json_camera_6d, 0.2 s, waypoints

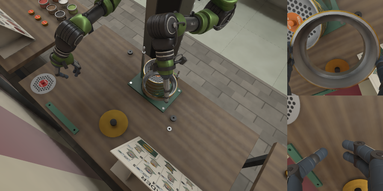R -347 -101 852, -5 45 89, 87 -42 27, 25, tips 0 -22 145, 12 20 147, -12 21 147. L 65 -50 722, -6 47 88, 28 86 -43, 126, tips 0 78 143, 12 -75 146, -12 -76 146. Base. Camera 851, 6 -46 -89
{"right": {"position": [-0.347, -0.101, 0.852], "rotation": [-0.498, -0.783, 0.372, 0.865, -0.424, 0.267], "gripper": 0.025, "thumb": [0.000, -0.022, 0.145], "index": [0.012, 0.020, 0.147], "middle": [-0.012, 0.021, 0.147]}, "left": {"position": [0.065, -0.050, 0.722], "rotation": [0.959, -0.222, 0.178, 0.279, 0.856, -0.435], "gripper": 0.126, "thumb": [0.000, 0.078, 0.143], "index": [0.012, -0.075, 0.146], "middle": [-0.012, -0.076, 0.146]}, "base": [0.000, 0.000, 0.000]}

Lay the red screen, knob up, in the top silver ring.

{"right": {"position": [-0.418, -0.097, 0.874], "rotation": [-0.397, -0.827, 0.399, 0.916, -0.327, 0.233], "gripper": 0.026, "thumb": [0.000, -0.022, 0.145], "index": [0.012, 0.021, 0.147], "middle": [-0.012, 0.021, 0.147]}, "left": {"position": [0.051, -0.095, 0.745], "rotation": [0.974, -0.172, 0.146, 0.220, 0.872, -0.438], "gripper": 0.122, "thumb": [0.000, 0.058, 0.150], "index": [0.012, -0.060, 0.151], "middle": [-0.012, -0.060, 0.151]}, "base": [0.000, 0.000, 0.000]}
